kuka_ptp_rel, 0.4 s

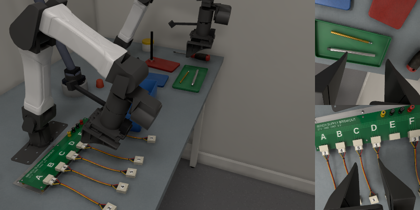R joints -6 12 105 85 91 -4, 247 -325 94, -38 2 -92, 3 100 1, 41. L joints 1 28 72 83 92 2, 398 297 114, -5 4 -100, 0 100 4, 75. Camera 587 -824 579, -23 80 -55, 96 30 2

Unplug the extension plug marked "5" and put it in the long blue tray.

R: PTP_REL {A1 -4.02, A2 9.60, A3 2.02, A4 -1.50, A5 2.07, A6 -2.21}
